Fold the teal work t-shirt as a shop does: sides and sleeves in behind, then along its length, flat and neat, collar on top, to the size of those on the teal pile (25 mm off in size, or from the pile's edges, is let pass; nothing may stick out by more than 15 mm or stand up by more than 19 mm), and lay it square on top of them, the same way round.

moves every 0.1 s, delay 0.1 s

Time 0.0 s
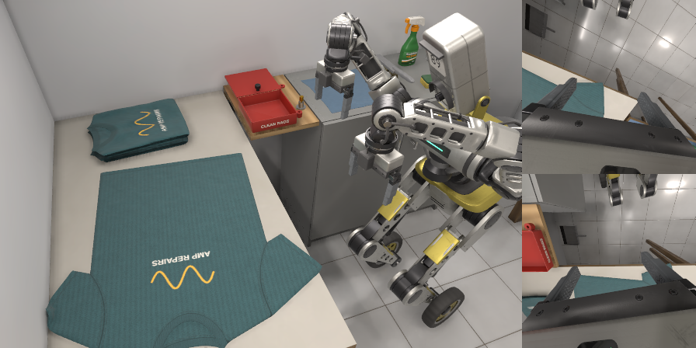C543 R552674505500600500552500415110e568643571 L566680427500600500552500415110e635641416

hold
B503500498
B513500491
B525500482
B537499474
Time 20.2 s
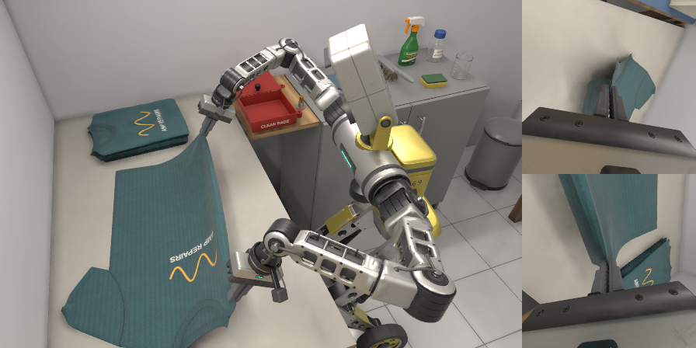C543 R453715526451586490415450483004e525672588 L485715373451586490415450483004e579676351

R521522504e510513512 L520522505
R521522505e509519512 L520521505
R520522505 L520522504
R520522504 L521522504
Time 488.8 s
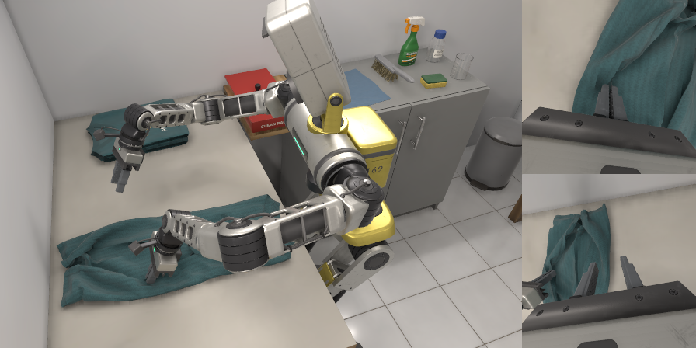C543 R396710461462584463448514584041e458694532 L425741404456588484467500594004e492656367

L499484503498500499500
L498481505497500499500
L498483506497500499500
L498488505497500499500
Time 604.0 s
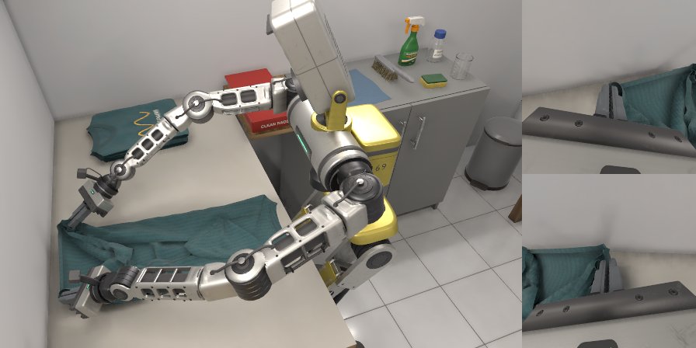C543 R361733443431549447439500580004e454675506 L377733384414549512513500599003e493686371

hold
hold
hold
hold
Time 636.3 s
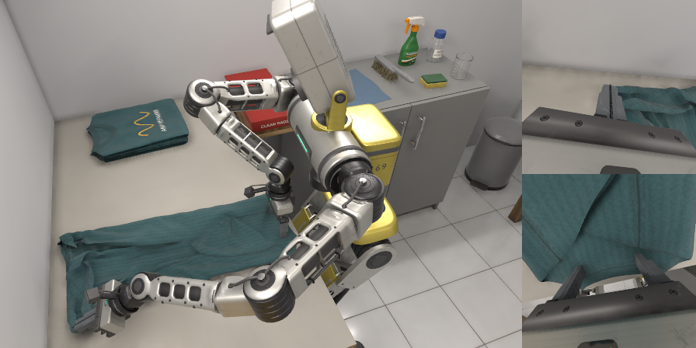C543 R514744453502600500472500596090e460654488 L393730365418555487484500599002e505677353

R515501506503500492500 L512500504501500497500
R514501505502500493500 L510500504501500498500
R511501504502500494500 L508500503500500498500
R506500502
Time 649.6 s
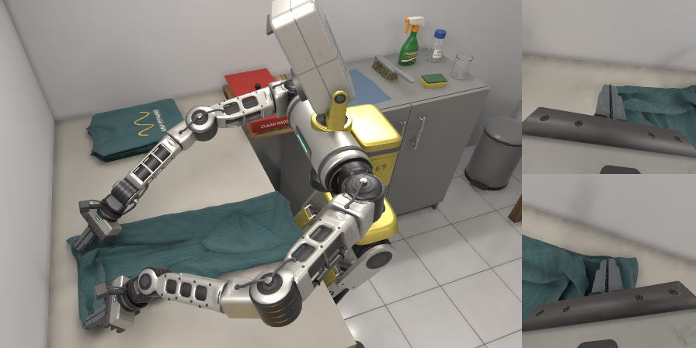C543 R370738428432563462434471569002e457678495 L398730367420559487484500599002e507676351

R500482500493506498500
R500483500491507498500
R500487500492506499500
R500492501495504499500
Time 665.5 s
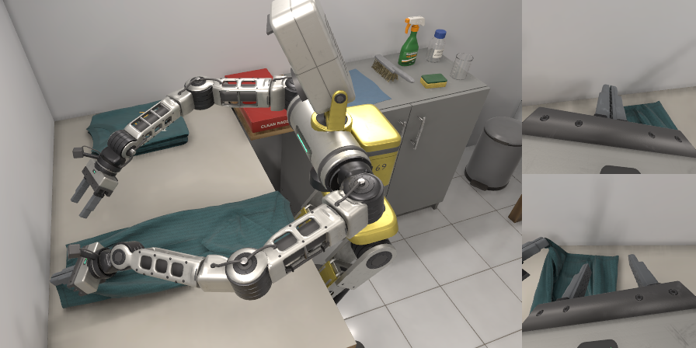C543 R375710443443567452441509580068e454669523 L374717390409542499500502600002e492684372

R501499504 L490513517499499502500
L491515517499499502500
L493518515500498501500
L495519513
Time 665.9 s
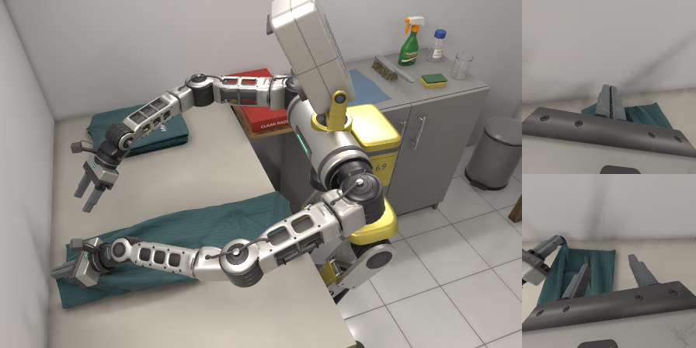C543 R375710444446569452442510581068e454668523 L370723397408539497498504600002e489689383

L496520511500498501500e495507523
L498521510e495502521
L499518507501499500500e495498517
L500513504e496496512
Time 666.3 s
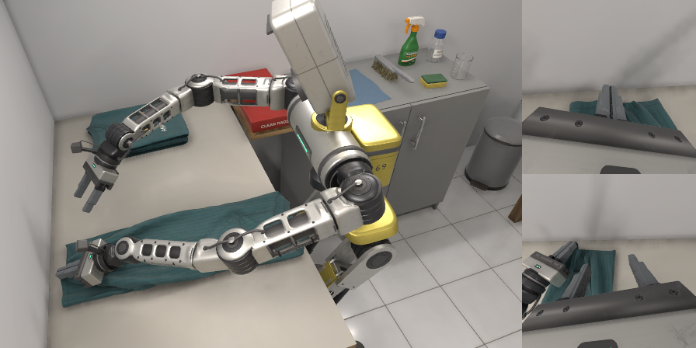C543 R375710444446569452442510581068e454668523 L369732402408538495496503600002e487690392

L500509502501499500500e497498509
L500506501e499499506
Le499499503
hold
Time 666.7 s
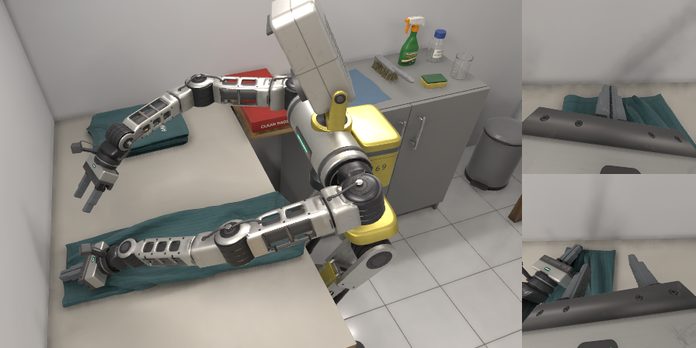C543 R375710444446569453442510581068e454668523 L368736403408538495495502600002e486690394

hold
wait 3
R499500501
hold
hold
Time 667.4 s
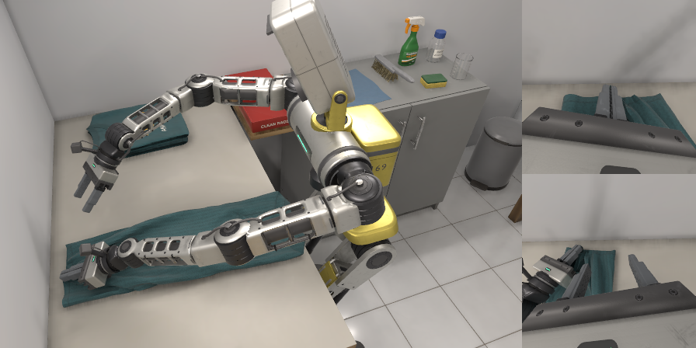C543 R375710444446569452442510581068e454669523 L369736403408539495495502600002e486690394

hold
L501497497500500499500
L502493495
L504487490
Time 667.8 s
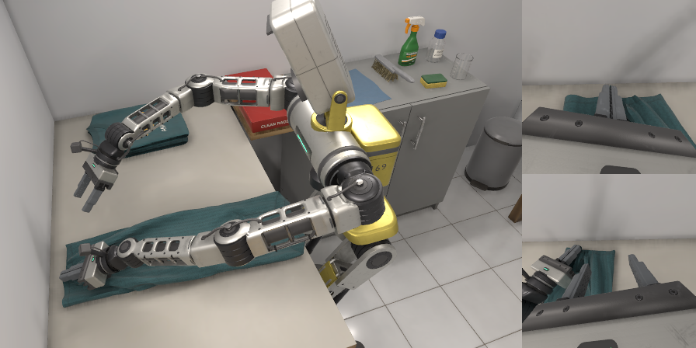C543 R375710445446569452442510581068e454669523 L369734402408539495495502600002e486688392

L506483486501501499500
L507480481502501499500
L509480480502500499500
L510482478502500498500
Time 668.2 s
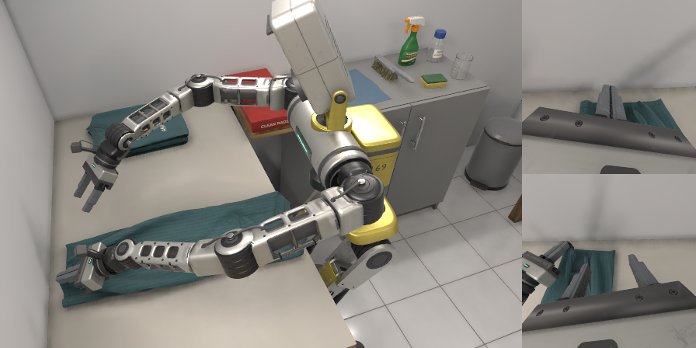C543 R375710444446569452442510581068e454669523 L372726394409541496495500600002e488681378

L510484477
L511486475502500498500
L512488474502500498500
L513492475502500498500
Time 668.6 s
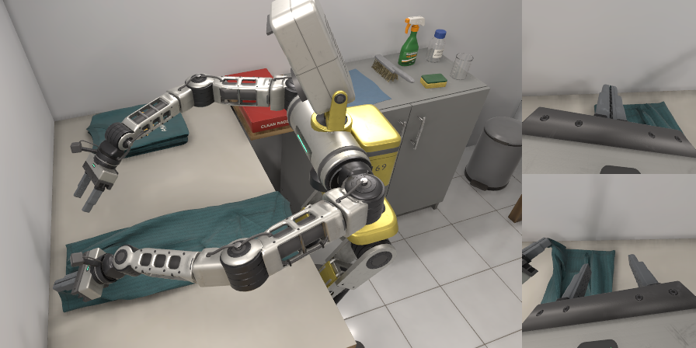C543 R375710445446569452442510581068e454669523 L377720383410543497495497600002e493674367

L512497478503500498500
L508499484
L505501491501499499500
L501501498
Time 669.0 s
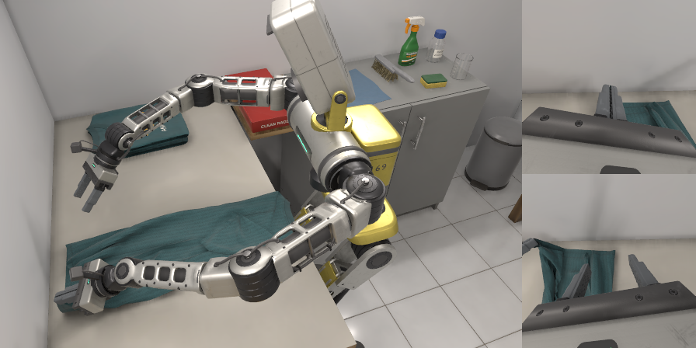C543 R375710444446569452442510581068e454669523 L381719376411545498495494600002e497672361

L497501503499500500500
L494503509498501501500
L493506514498501502500e492506511
L492509517498500501500e492508514
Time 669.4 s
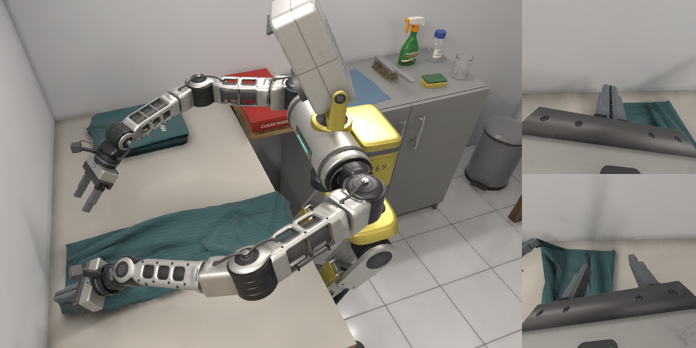C543 R375710444446569452442510581068e454668523 L379720379410544498496496600002e495674364

R500501500 L491511518498500501500e491514516
L490513518498500502500e492514518
L491514518497500502500e490514520
L492514518e492515520
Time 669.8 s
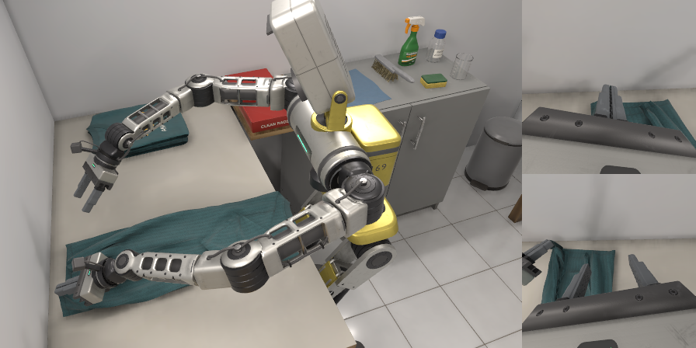C543 R375710444446569452442510581068e454669523 L375726387409542497496499600002e491679372

L492514517498500501500
L492515517498500501500
L492515517498500501500
L493513515
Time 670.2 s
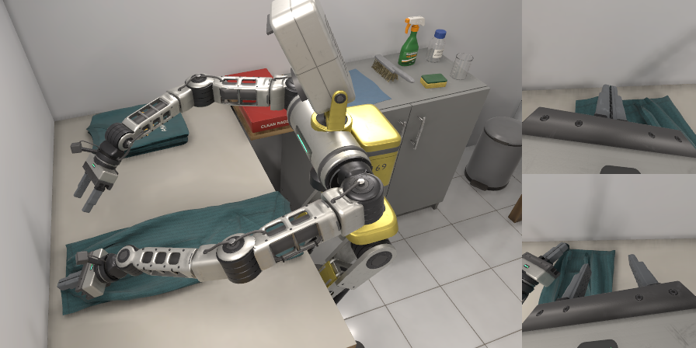C543 R375710444446569453442510581068e454669523 L371732395409541495496502600002e488686383

L494511513499500500500
L496508509
L498505506
hold
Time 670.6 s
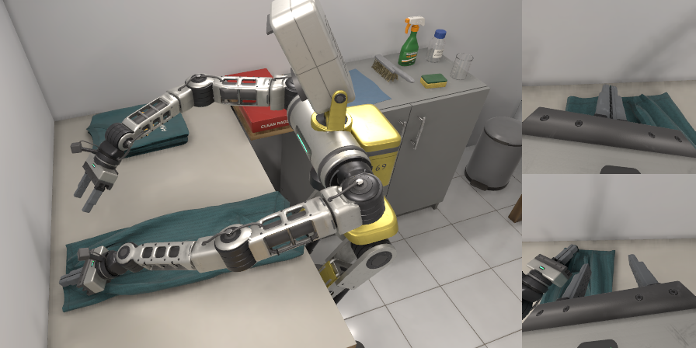C543 R375710444446569452442510581068e454668523 L370736399409541495496503600002e487689390

hold
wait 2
L499501501500500499507
L499502502500500499515
L499499503500500499500
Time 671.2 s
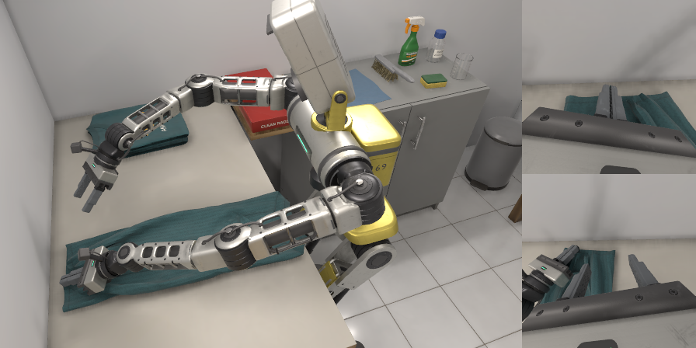C543 R375710444446569452442510581068e454669523 L369737400409542495496503600017e486689392

L500497501
L501493500
L502490499500500499504
L505481497500500498500
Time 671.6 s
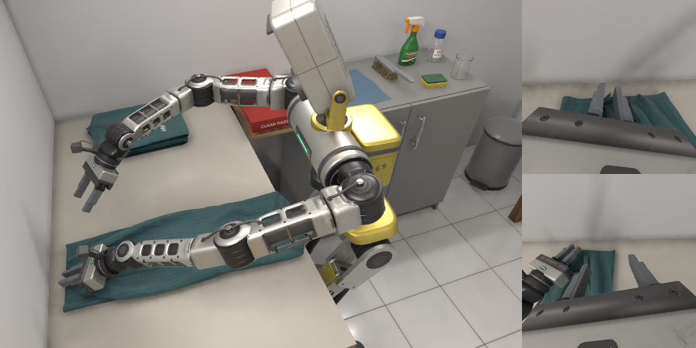C543 R375710444446569452442510581068e454669523 L370735400410542495496503600021e486687389

L509473494501500496508
L514470490502501495500e506468466
L519472487503502493511e510466465
L523475483503501492500e514467466
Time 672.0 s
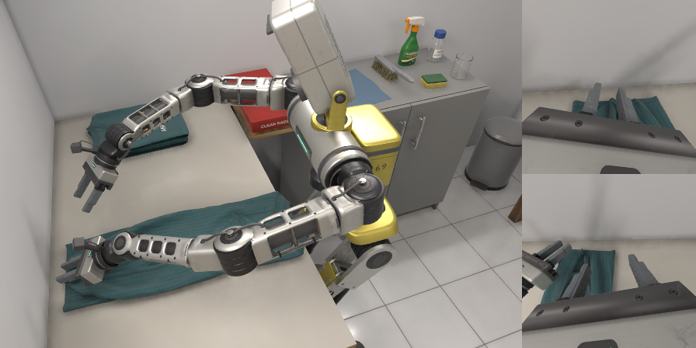C543 R375710444446569452442510581068e454669523 L374723397412548497497501600040e489674375

Re500501500 L526478482504501491512e516469469
L528482481504502490500
L529484480504501489512
L528489480505501488500
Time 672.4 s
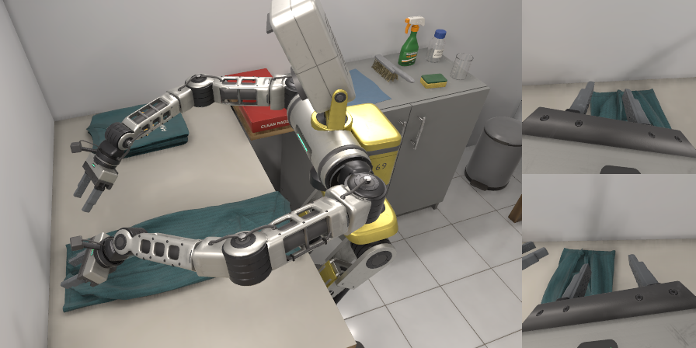C543 R375710445446569452442510581068e454669523 L386714389420560501499496600063e497662362

L526492483505501488504
L520495488503500491500
L512497493501500495500
L505499497501500497500
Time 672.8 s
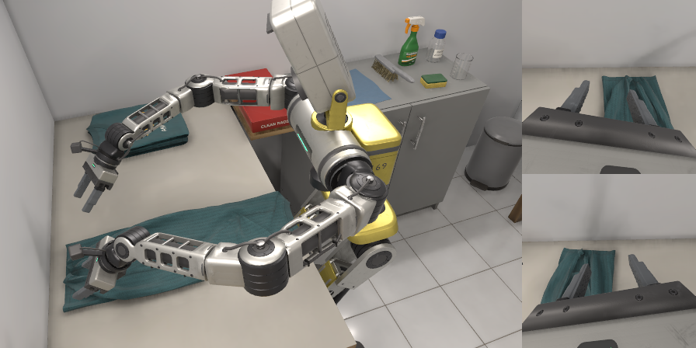C543 R375710444446569452442510581068e454669523 L396710382430571505498491600068e502658356

hold
L499500500500500500500
hold
R500500499500501500497
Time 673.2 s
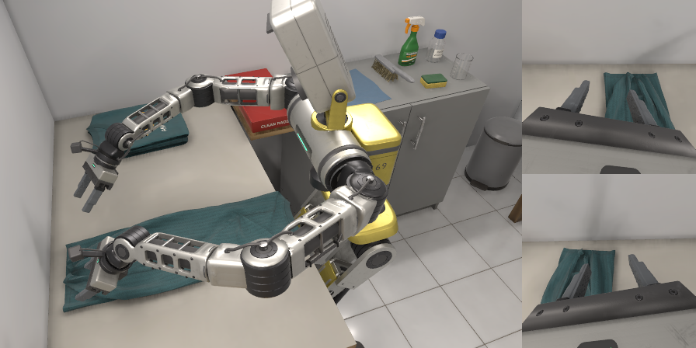C543 R375710445446569452442510581068e454669523 L397710382431572506498490600068e502658356

R500501497500501500497 L498502502
R501503493500500501500 L495504505499500501493
R501507486501501502494 L491508508498500503500
R501510479501501503486 L488512512497500504494
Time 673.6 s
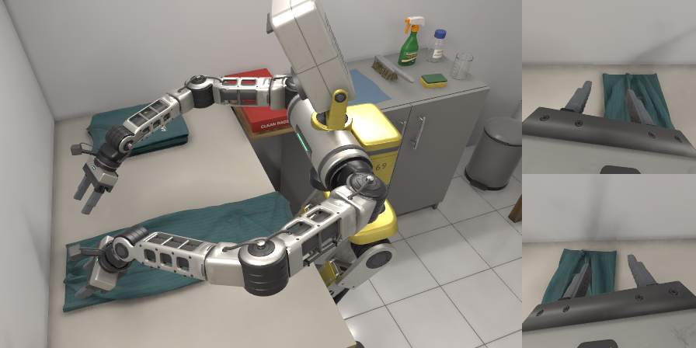C543 R375712441444569454443508581059e454669520 L395712384429571505498492600061e500659358

R501514474501502504500 L485517514496499504500
R500517473502502505493 L484520515495499504495
R501521474502502505500 L485524514496500504500
R501525477501501504500 L488527512497500503500
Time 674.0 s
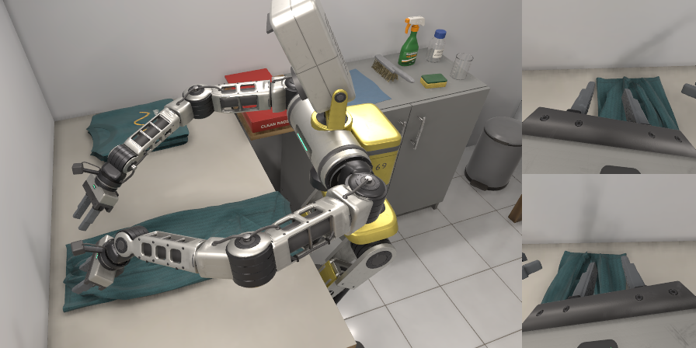C543 R376719429439566457444503583044e454673509 L388721390425566500498498600050e494665365

R500530483501501503500 L492529508498500502500e490517515
R500532489e505514483 L494530505499500502500e494516514
R500529494500500501500 L497528503
R500524497500500501497 L499523502
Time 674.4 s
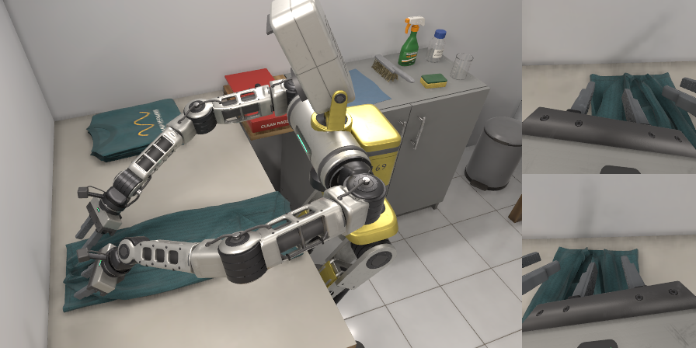C543 R376732424436564458445500583044e456679501 L385734393424564499498500600050e491672371

R501518500 L500516500
R500511500 L500510500
R500505500 L500504500
L500501500499500500497
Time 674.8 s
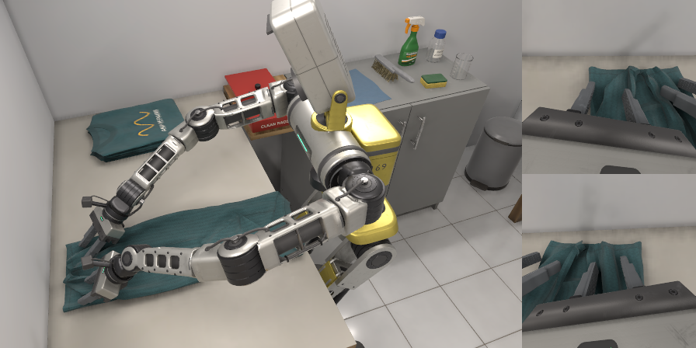C543 R376738424436564458445500583041e457683499 L385739393423564499498500600050e490676372

hold
L500500501500500500500
L500500500
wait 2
R500500500500500500492 L500500501500500500490
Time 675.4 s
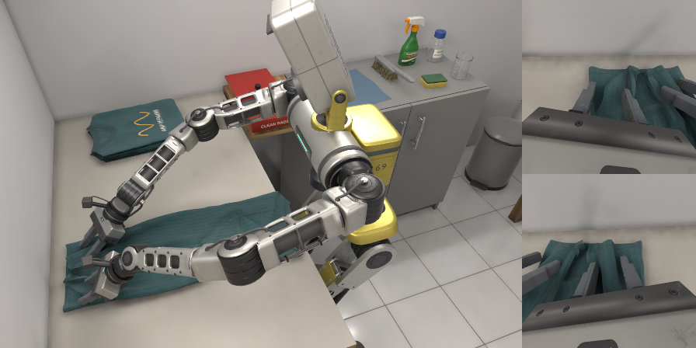C543 R376738424436564458445500583041e457683499 L385739393423564498498500600047e490676372

R500500500500500500484 L500500503500500500490
R499500501 L500501504500500500490
R499500501500500500490 L500502504500500500482
L500502503
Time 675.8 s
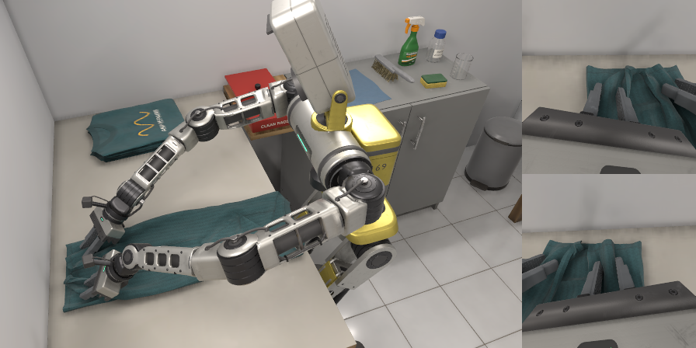C543 R376738424436564458445500583015e457683499 L385739395423564498498500600019e490676373

R500500501500500500493 L500501503500500500491
R499500501 L500501502
R499500501500500500495 L500501502500500500495
L500500502500500500495
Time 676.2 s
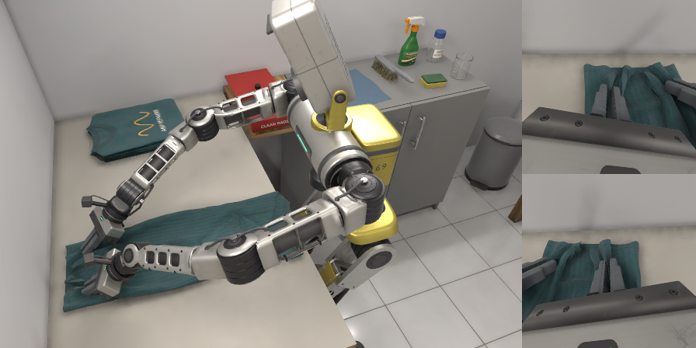C543 R375738424436564458445500583003e457683499 L385739396423564498498500600004e490676374

hold
hold
hold
R500497501 L500498499500500500490
R499494503 L500495498
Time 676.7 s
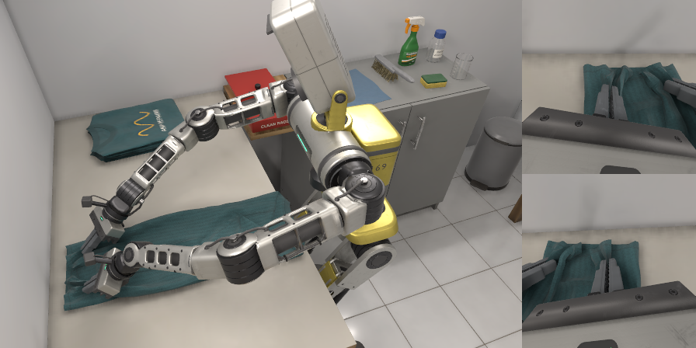C543 R375738424436564458445500583003e457682500 L385739396423564498498500600004e490676374

R497489507500501500500 L501491495500499500500
R495486511 L502489491
R494487515499501500500 L503489488500499501500
R493489517499501501500 L503489486
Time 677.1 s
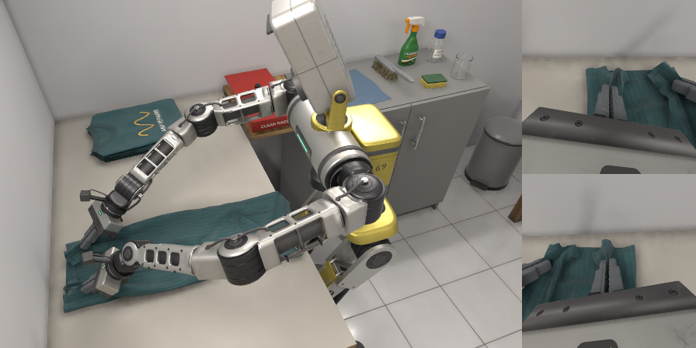C543 R374733428435564458446500584003e455679505 L386735393423564498497500600004e491673370

R492491519500502501500 L503492485500498501500
R493493518 L503494486
R495496513499501500500 L502495490
R496497508 L501496493500499500500
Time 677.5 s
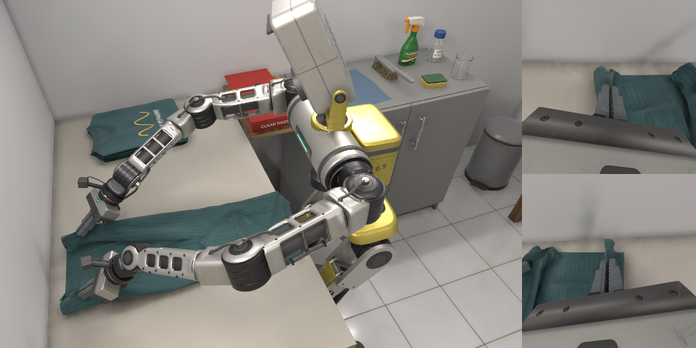C543 R371730436434563459448500585003e454678511 L387732387422563496495500600004e494672366

R498499504 L500499497
hold
hold
hold
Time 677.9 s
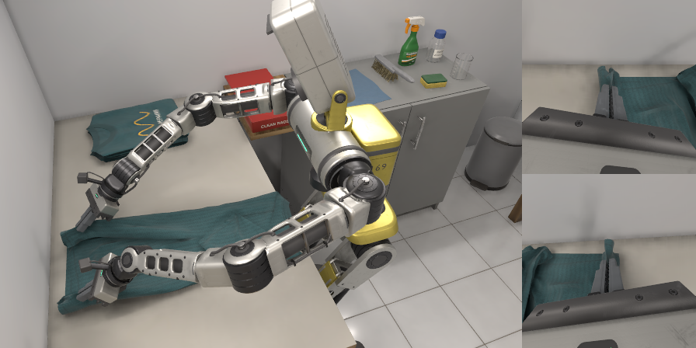C543 R370729437434563459448501585003e454678511 L387732386423563495494500600004e494672366

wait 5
R501500499499501500500 L500500500502500501500
R501500498497501499500 L500500501503500501500
R501501496495501498500 L499501503506499502500e499500500
R502502495492501497500 L498501506508498502500
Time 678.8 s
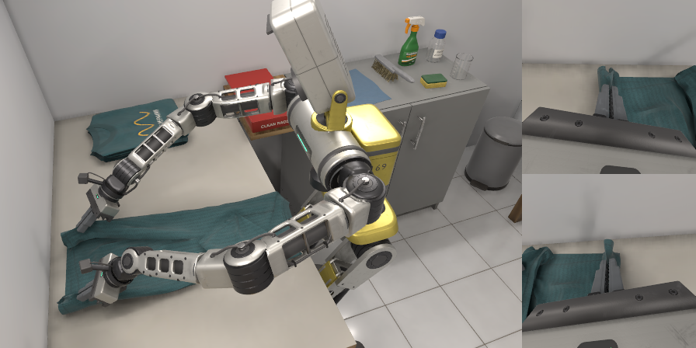C543 R371729437434562458449504586003e455679511 L387732386422562497494497600004e494672366

R503504493490501496500 L498501508510498503500
R504505492489501495500 L498503510511498503500
R505507490490502495500 L497505510511498503500
R504508490491502496500 L497505512510498503500
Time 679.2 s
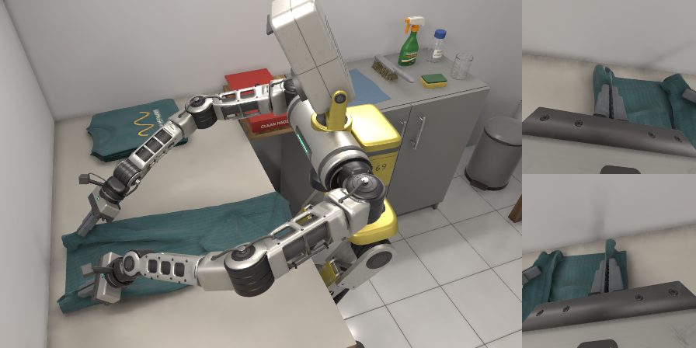C543 R372731433437560450451520585003e455682512 L386733390419559504492481598003e494676365

R504508489492501497500 L497506511508498502500
R504507491495501497500 L497505510506498501500
R503506494498501498500 L498504507
R502504497 L499503505501499500500
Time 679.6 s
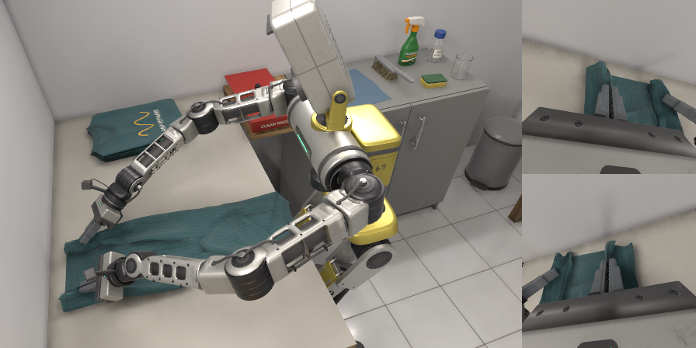C543 R374734429439558446454530584003e456685509 L385735395418556508489470595003e494680367

R501502498499500500500
hold
hold
hold
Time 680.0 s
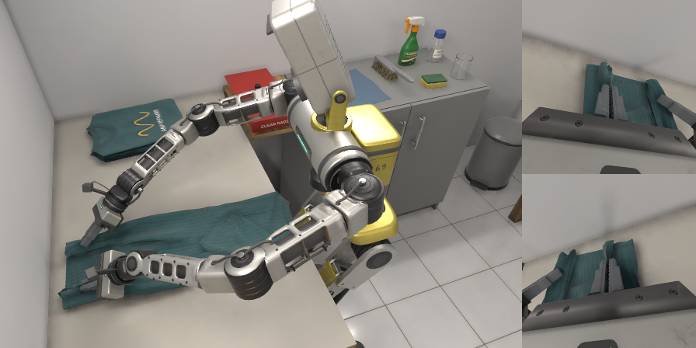C543 R374735429439557445454531583003e456686509 L385736395418556508489470595003e494680368

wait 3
R500500501501500501500 L500501499499500500500
R499501503503499502500 L501501497497501500500
R498503505505498503500 L502502496495502499500
R498504507507497504500 L502503494493502499500
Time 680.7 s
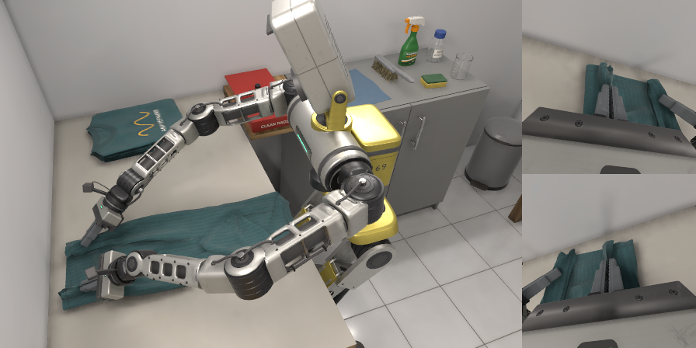C543 R374735429438558446452527584003e456685509 L385736394418557507490473596003e494680367

R498505507508497505500 L502504494491502498500
R497505507508497505500 L502505494490502498500
R497506507508497504500 L502505494491502498500
R498506506507497504500e499496499 L502506495492502499500
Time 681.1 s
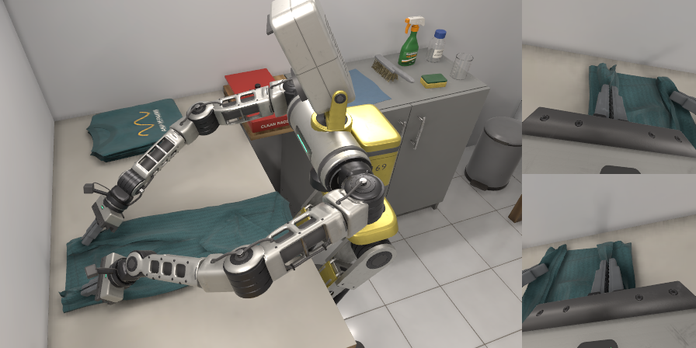C543 R373738433436559451447513584003e456685510 L386738392419559502492487599003e493679368

R499504503505497503500 L501504496494501499500
R499502502503498502500 L501503498496501499500
R500502501502499501500
R500502501
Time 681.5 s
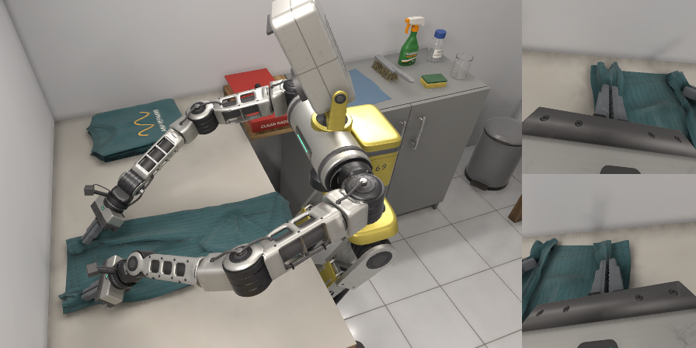C543 R372739434436560452444506583003e456684509 L386739390420560499494495600003e493679368

hold
hold
R500503501501499500500 L500503500499501499500
R500505501502499500500 L501505500498502499500
R500506500503499501500 L501506500497501499500
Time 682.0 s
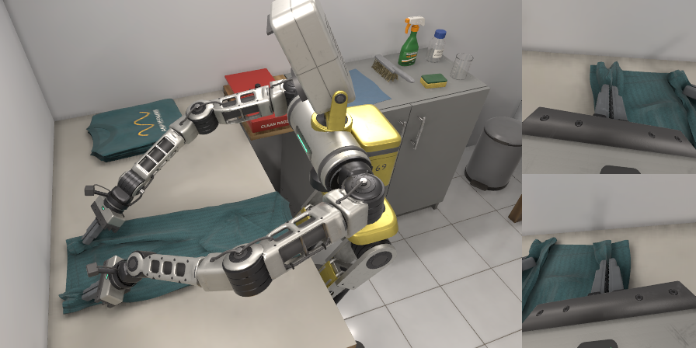C543 R372739434436560452443505582003e456684509 L386739390420560499495496600003e493678368

R500506500503499501510 L501506500498500499510
R501505499 L500506502499500499500
R503504497501500500509 L500506504499500499514
R504501495 L500501505
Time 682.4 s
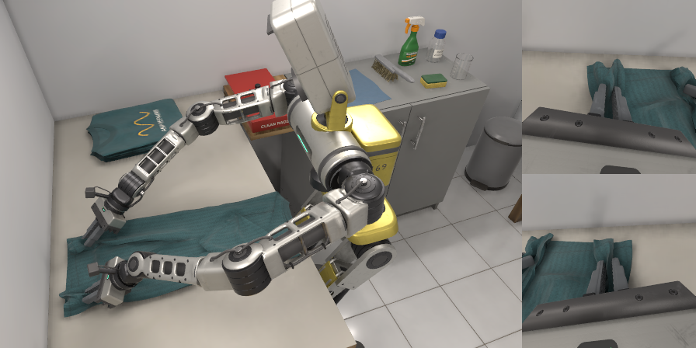C543 R373741434436561453442502582020e456684508 L386741391421561498496498600021e492679369

R503501495500500499508 L500501505500500500508
R503501495 L500501506
R503501496500500500508 L500501505500500499508
R503501496 L499501505
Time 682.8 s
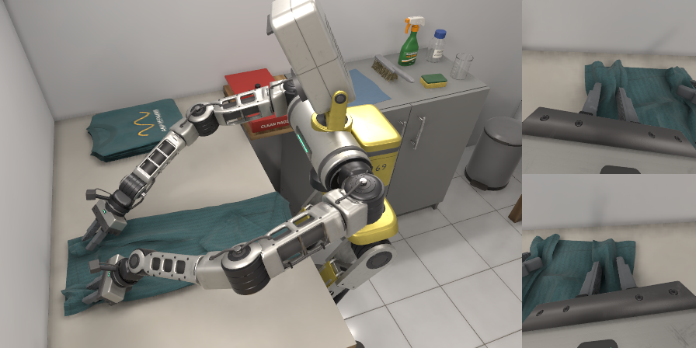C543 R374741432436561453442502582036e456685508 L387741393421561498496499600037e492680370

R503501496500500500509 L499500505500500500508
R503501495 L500501505
R503501495500500500508 L500501504501500500508e497497503
R503501495 L499500505e498497503
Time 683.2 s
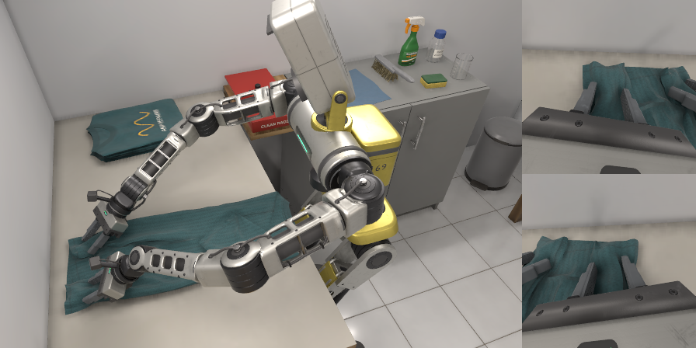C543 R375741430436561453442501582053e456685507 L387741395421561498496499600053e491679371

R503501496500500499505 L499500505500500500505
R503501496 L500501504
R502500497500500500500 L500500503
hold
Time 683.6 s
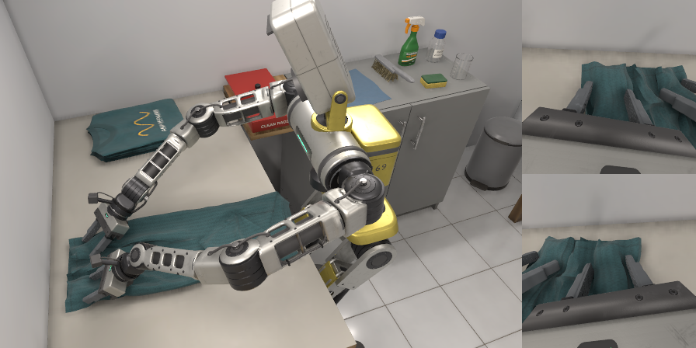C543 R376741429436561454442502582058e456685506 L387741397421561498496498600058e491679372

R500501500
hold
hold
L500500498
L500500497
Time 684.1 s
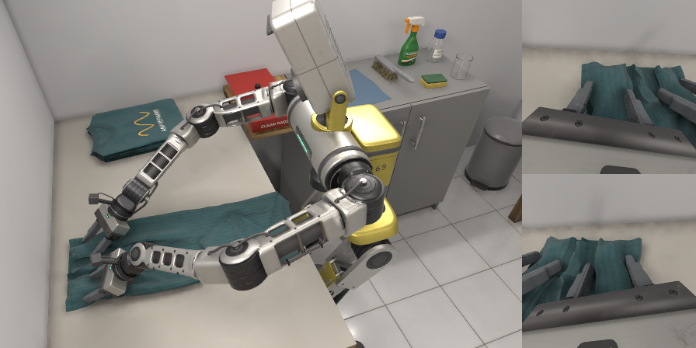C543 R376741429436561454442501582058e456685506 L387741397421561498496498600058e491679372

L500500494
L500500492
L500500491
L500500492
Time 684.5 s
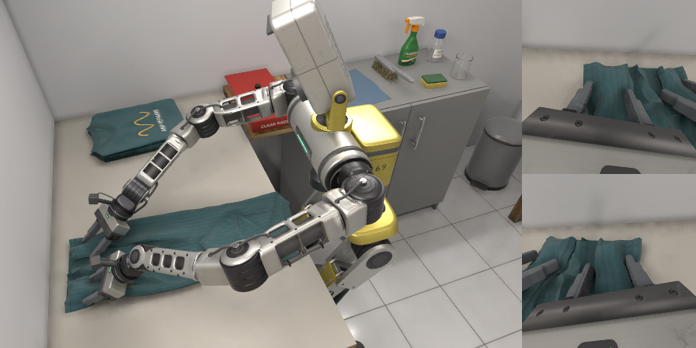C543 R376741429436561454442501582058e456685506 L387741395421561498496498600058e492679371

L500500494
L500501496
hold
hold
